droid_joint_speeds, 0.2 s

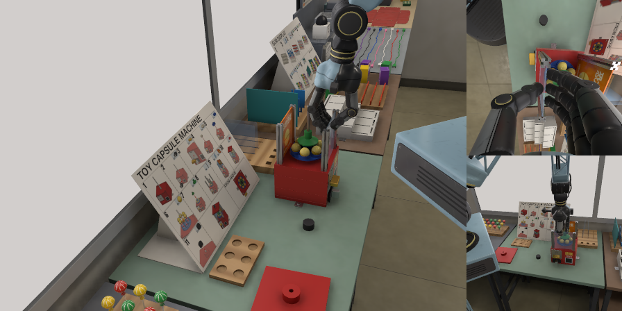R joints 23 39 41 129 -56 25 13, 566 121 246, 7 8 -99, 65 75 11, 1, tips 0 -14 176, 30 11 178, 0 11 178, -30 11 178. Torso joints 695. Camera -342 672 785, 82 -24 -52, -32 -94 -7

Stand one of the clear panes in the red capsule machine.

[0.00, 0.00, 0.00, 0.00, 0.00, 0.00, 0.00, 0.92, 0.000, -0.029, 0.004, 0.000, 0.023, 0.003, 0.000, 0.024, 0.003, 0.000, 0.027, 0.002, 0.000]
